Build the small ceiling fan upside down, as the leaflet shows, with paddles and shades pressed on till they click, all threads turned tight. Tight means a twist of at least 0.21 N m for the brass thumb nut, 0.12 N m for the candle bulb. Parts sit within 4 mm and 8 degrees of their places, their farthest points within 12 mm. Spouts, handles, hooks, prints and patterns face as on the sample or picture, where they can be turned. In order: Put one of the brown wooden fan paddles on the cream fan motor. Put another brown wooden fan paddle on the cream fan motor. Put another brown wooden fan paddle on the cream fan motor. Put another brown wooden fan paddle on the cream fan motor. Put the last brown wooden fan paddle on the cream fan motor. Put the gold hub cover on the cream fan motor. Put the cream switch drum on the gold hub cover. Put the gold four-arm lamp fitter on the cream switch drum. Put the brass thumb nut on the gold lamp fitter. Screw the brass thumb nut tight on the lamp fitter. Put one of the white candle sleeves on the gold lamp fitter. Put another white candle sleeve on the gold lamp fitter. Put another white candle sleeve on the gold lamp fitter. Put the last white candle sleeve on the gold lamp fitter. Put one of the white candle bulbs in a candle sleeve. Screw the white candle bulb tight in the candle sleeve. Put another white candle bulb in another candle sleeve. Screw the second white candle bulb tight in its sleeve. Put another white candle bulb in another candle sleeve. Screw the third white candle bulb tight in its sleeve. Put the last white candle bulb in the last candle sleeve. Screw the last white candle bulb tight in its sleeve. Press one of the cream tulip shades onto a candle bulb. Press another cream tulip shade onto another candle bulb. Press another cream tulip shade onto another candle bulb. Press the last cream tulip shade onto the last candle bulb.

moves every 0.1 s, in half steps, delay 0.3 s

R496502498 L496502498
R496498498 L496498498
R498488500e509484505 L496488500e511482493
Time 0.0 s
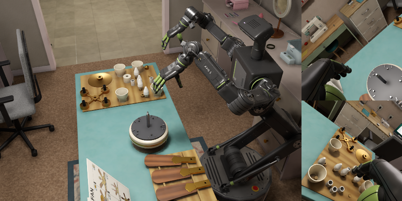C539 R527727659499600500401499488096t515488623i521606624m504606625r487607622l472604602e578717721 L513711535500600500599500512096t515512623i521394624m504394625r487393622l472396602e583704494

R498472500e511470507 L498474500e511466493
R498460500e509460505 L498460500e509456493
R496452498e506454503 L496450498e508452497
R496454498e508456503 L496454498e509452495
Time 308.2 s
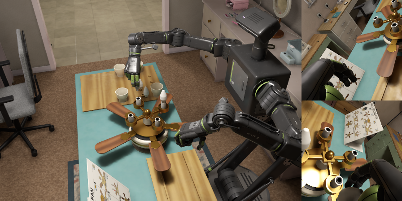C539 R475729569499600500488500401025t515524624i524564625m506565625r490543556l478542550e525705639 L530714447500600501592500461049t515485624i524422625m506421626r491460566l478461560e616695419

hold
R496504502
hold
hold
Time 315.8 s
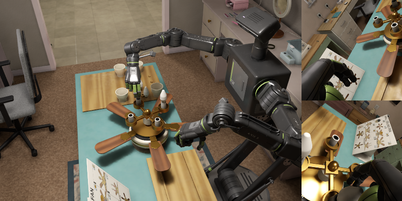C539 R475735561500600499500499400037t515520624i523573625m506573625r490540566l478540559e523700634 L530714447500600501592500461049t515485624i524422625m506421626r491460566l478461560e616695419

R496502500500502500500t500498500i500495500m500495500
R496504500500504500500t500499500i500499500m500499500
R496504502500506500500t501509499i500497499m500497499r500500499l501500499
R496504502500514500500t501517497i499493498m500494497r500500497l501500498
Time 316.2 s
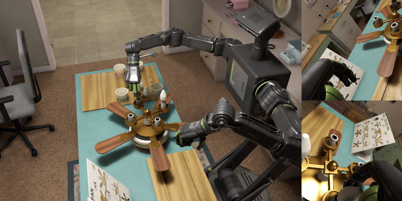C539 R475735561500600499498499400029t515522624i523567626m506566626r490540566l478540559e524700635 L530714447500600501592500461049t515485624i524422625m506421626r491460566l478461560e616695419

R494504501500528500500t502522494i499490497m500490496l501500497
R494502501500552500500r500500497e525466545
R494502501500574500500t502521494i499489497m499489496r500500497l500500498
R496504502500582500500i498489497r500500497l500500498
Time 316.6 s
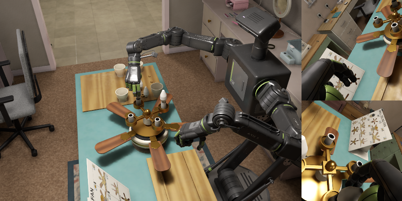C539 R475735561500600500486500401026t515524624i524565625m506566625r490540564l479540557e525699637 L530714447500600501592500461049t515485624i524422625m506421626r491460566l478461560e616695419

R496502502500584500500r500500497l500501498
R494504501498584500500r500500497l501501498
R494504501498586500500e509446491
R494502501500590500500t503521494r500501498l500501498
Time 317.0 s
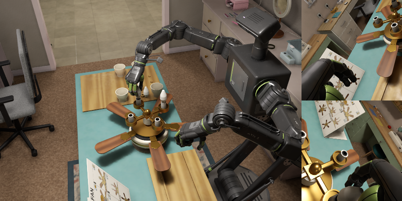C539 R475735561499600500440500420025t514525624i524565625m506565625r490540561l479540555e528693642 L531713447500600501592500461049t515485624i524422625m506421626r491460566l478461560e616695419

R494504501500594498500
R494504501500602500500e487462438
R496504502500608500500r499501498l500501499
R496504502500608500500e486472414
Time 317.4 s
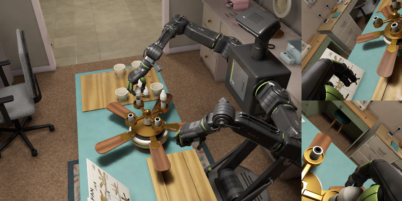C539 R475735561500600499402500482025t515525624i524565625m505565625r490541558l479541552e528683636 L530714447500600501592500461049t515485624i524422625m506421626r491460566l478461560e616695419

R496504502500608500500
R496504502500610498500r500502499
R496504502500610498500e494494407
R496504502500608498500e502492410
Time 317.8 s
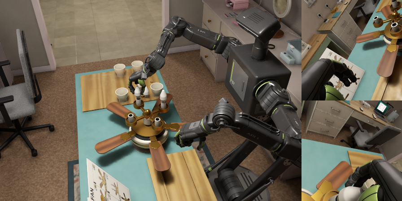C539 R475736562499600499413499549025t515524624i524565625m505565625r490542556l478542551e524678622 L530714447500600501592500461049t515485624i524422625m506421626r491460566l478461560e616695419

R496504500500608500500
R496504500500606498500e503522422
R494504499498584498500e509506435
R492504499498544500500
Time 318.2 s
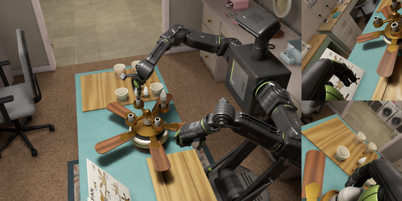C539 R475736562499600500476499597025t514524624i524565625m505565625r490543556l478542551e522679600 L530714447500600501592500461049t515485624i524422625m506421626r491460566l478461560e616695419

hold
hold
hold
R492504499500496498500t502512497i499494498m500495498
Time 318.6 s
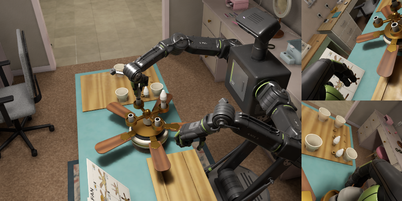C539 R475736562499600500525500597025t514524624i524565625m505565625r490543556l478542551e523684585 L530714447500600501592500461049t515485624i524422625m506421626r491460566l478461560e616695419

R492502499500492498500t500501500i500499500m500499500
R494502499500486500500t500498500i500502500m500502500
R494504499500478500500t500496500i500504500m500504500
R494504499500448500500t500494500i500509500m500509500r500499502l500499501e507448549
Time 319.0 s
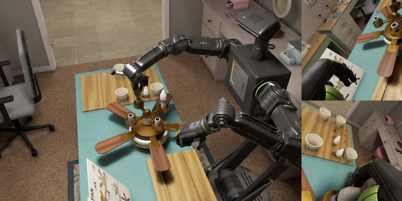C539 R475736562499600500523500597026t514524624i523565625m505565625r490543556l478542551e523684585 L530714447500600501592500461049t515485624i524422625m506421626r491460566l478461560e616695419

R494504499498418500500t500494500r500498504l500498503
R496502502498406498500t500498500i500505500m501505500r500497505l501498505
R496502500500402498500t501501500r500499506l500499503
R496502500500400500500l501498503e518458591
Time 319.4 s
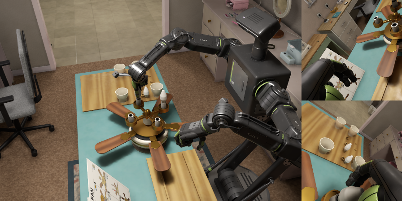C539 R475736562499600500493500600039t514519624i524572626m505572625r490542557l478542552e524680590 L530714447500600501592500461049t515485624i524422625m506421626r491460566l478461560e616695419

R496504500500402500500r500500504l501499503
R496506500500404498500r500500502e519482597
R496504498498402498500r500500502l500500502
R498504500498402500500e523504601
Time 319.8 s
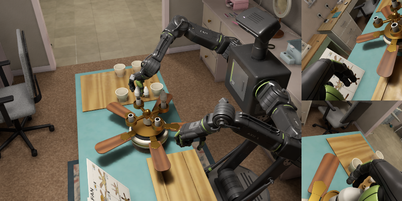C539 R475736562499600500428499569042t515518624i524575625m506575625r490541563l479539557e525671607 L530714447500600501592500461049t515485624i524422625m506421626r491460566l478461560e616695419

R498504502500404500500l500500501
R496502500500406500500
R496504500498408498500e518528570
R496504502498414498500
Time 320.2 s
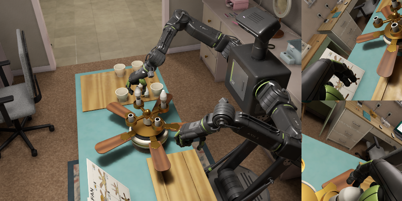C539 R475736561499600500400499503041t515518624i524575625m506575625r490540566l479539559e528672626 L530714447500600501592500461049t515485624i524422625m506421626r491460566l478461560e616695419

R496504502498420500500
R494504499500420500500e498560534
R494504499500418500500e488578519
R496504502500416500500e483588504
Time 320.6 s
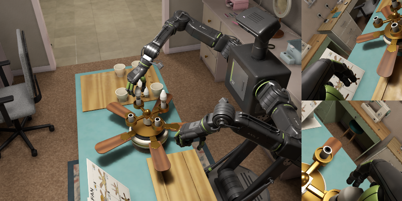C539 R475736561500600499424499434041t515518624i524575625m506575625r490540566l479539559e530681641 L530714447500600501592500461049t515485624i524422625m506421626r491460566l478461560e616695419

R496504504500412500500
R496504504500410500500
R496502500498438500500
R496504498500476500500
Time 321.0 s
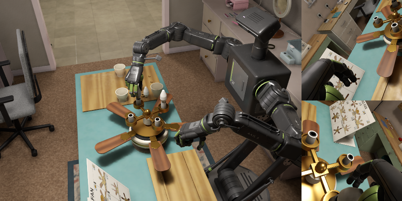C539 R475736561500600500477500403041t515518624i524575625m506575625r490541566l479539559e525698639 L530714447500600501592500461049t515485624i524422625m506421626r491460566l478461560e616695419

hold
R496502502
hold
R494504501500500500500
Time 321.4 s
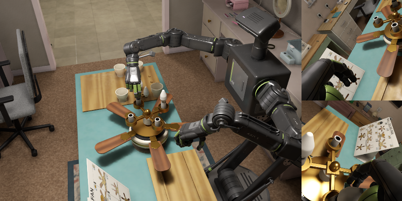C539 R475736561500600500505500400041t515518624i524575625m506575625r490541566l479539559e523700633 L530714447500600501592500461049t515485624i524422625m506421626r491460566l478461560e616695419

R494504501500502500500t500505500i500495500m500495500
R494502501500506500500
R494502501500506502500t500505500i500495500m500495500
R494502501500504502500t500504500i500495500m500495500
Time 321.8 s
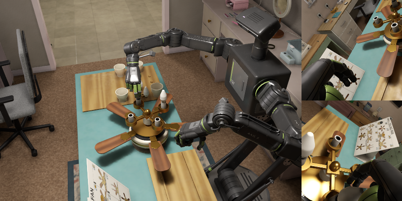C539 R475736561500600500504500400039t515519624i524574625m506574625r490541566l479539559e523700633 L530714447500600501592500461049t515485624i524422625m506421626r491460566l478461560e616695419

R496504502500504500500t500499500i500495500m500495500
Ri500495500m500495500
R494504499500502500500t500503499i500498499m500499499
R494504501500504500500t501512498i499495498m500496498r500500498l500500499
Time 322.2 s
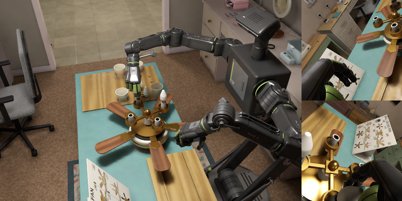C539 R475735561499600499500499400030t515523625i524567626m506567625r490541566l479539559e523700634 L530713447500600501592500461049t515485624i524422625m506421626r491460566l478461560e616695419

R496504504500510500500t501520496i499492498m500493497r500500497l501500497
R496502502500518500500t502523494i499490497m500491496
R494502499500536498500i498489497m499490496r500500497l501501497
R494502501500562500500i498488497m499489496r500500497e527472549
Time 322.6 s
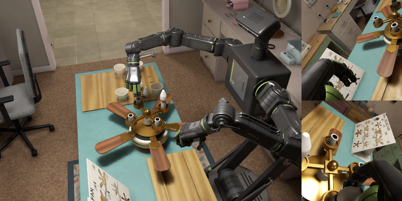C539 R475736561499600500496500400027t515524624i524566625m506566625r490541564l479539558e524700635 L530714447500600501592500461049t515485624i524422625m506421626r491460566l478461560e616695419

R494502501500580500500i498489497l500500498
R494504501498584500500m500490497r500500497l500500498
R494504501498584500500e520458522
R494504501500586500500r500501497l500501498
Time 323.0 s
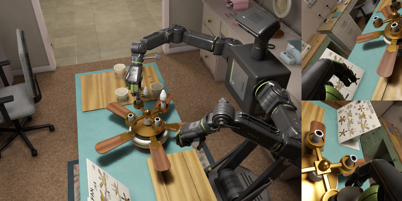C539 R475736561499600500463500407026t515525624i524566625m506565625r490540561l479540555e526697640 L530714447500600501592500461049t515485624i524422625m506421626r491460566l478461560e616695419

R494504499500588498500e506446487
R494504501500592500500
R494504501500598500500r499501498l500501499
R494504501500606500500e484466432
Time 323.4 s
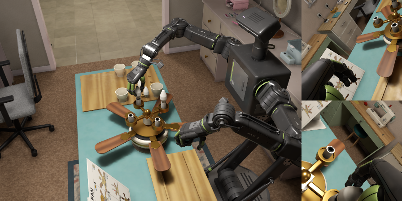C539 R475736561499600500415499447026t515525624i524565625m506565625r490541558l479540553e529690642 L530713447500600501592500461049t515485624i524422625m506421626r491460566l478461560e616695419

R494504501500610500500
R494504501500610500500e484476410
R494504501500612498500
R496504502500610498500e492488407
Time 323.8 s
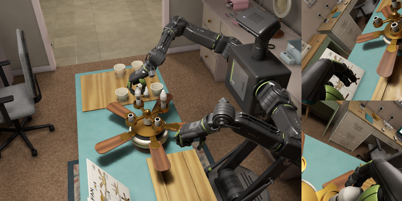C539 R475736562499600499404499528026t514524624i524565625m506565625r490542556l478541552e524681626 L531714447500600501592500461049t515485624i524422625m506421626r491460566l478461560e616695419

R496504502500610498500t504523493r500501499l500500499e498490407
R496504502500610498500
R496504502500606498500e503508418
R494504501500602498500e509504417
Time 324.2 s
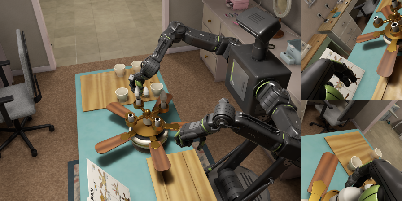C539 R475736562499600499455500589026t513524624i524564625m506565625r490542556l478541551e522680604 L530714447500600501592500461049t515485624i524422625m506421626r491460566l478461560e616695419

R492504499500572498500e513500441
R492504499498532498500t506523494
R492502499
hold
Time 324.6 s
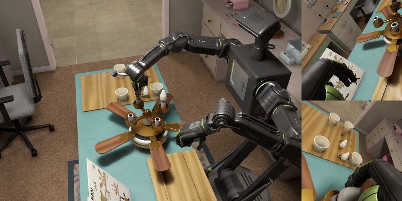C539 R475736562499600501521500598026t513524624i524565625m506565625r490543555l478541551e523684586 L530714447500600501592500461049t515485624i524422625m506421626r491460566l478461560e616695419

Rt505521495i499491498m500491497
R492504499500496500500t502509498i499496499m500496499
R492504499500492500500t500499500i500501500m500501500
R492504499498488498500t500497500i500502500m500503500
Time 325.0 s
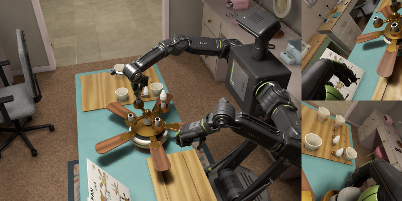C539 R475736562499600500525500597026t514524624i524565625m506565625r490543555l478541551e523684585 L530713447500600501592500461049t515485624i524422625m506421626r491460566l478461560e616695419

R492504499498484498500t500496500i500504500m500505500
R494504499498460498500t501494500i500509500m500509500r500499502l500499501
R494504499498426498500m500507500r500498506l501498505
R496502498498406498500t501499500r500499505l501499504e513436582
